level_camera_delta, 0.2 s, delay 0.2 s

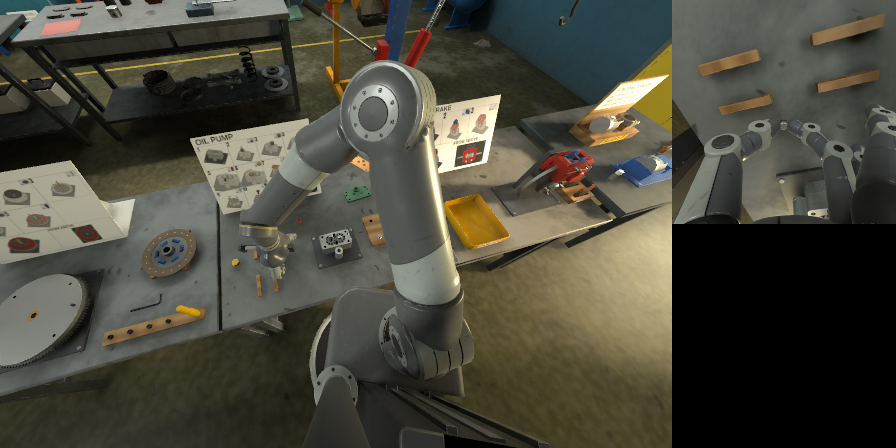R -190 756 275, 0 100 0, 1 0 100, 8, tips 0 -17 176, 30 109 168, 0 14 179, -30 109 169. Base. Head 8 60. Camera 791, 0 87 50, 100 0 0

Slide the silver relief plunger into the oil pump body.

R553450511500500500492t500504499i500499501m500493498r500500500 B500500500 E500500
